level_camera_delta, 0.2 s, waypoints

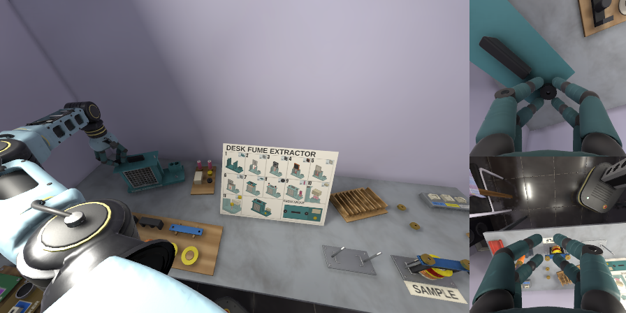R 626 306 -67, 0 100 0, -98 0 20, 15, tips 19 -16 131, 19 16 131, -19 16 131, -19 -15 131. L -505 460 485, 0 100 0, -50 0 -86, 12, tips 19 14 131, 19 -14 131, -19 -14 131, -19 14 131. Base. Head 36 42. Camera 628, 0 67 74, 100 0 0

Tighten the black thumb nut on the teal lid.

R500500500500500500501t500500500i500501500m500500500r500499500 L500500500500422500499t500501500i500499500m500499500r500500500 B500500500
